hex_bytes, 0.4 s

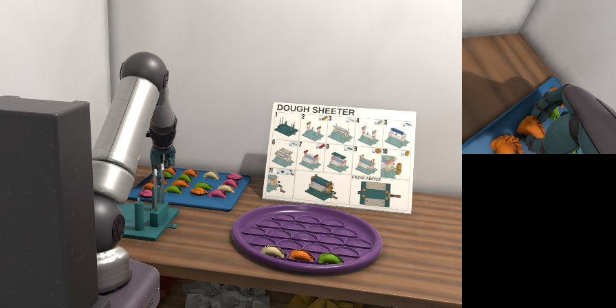R -212 524 1506, 0 100 0, -15 0 99, 28, tips 15 24 124, 24 67 126, 6 67 125, -10 40 63, -22 39 58. Base. Camera 547, 1 28 96, 100 -3 0

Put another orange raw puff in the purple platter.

7386B65EA8047FD846DEA8007F38008008008008008008008018097E580D80D7E4800800800
